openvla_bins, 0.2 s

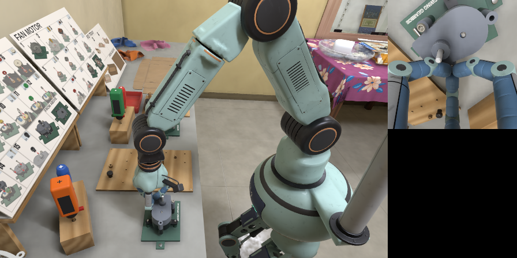R -125 211 709, -8 80 60, -86 25 -44, 3, tips 0 -10 133, 8 4 133, -8 5 133. Base. Camera 671, 8 -80 -60

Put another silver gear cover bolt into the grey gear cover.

128 128 128 128 128 128 1 128 125 131 132 130 132 124 130 132 128 128 128
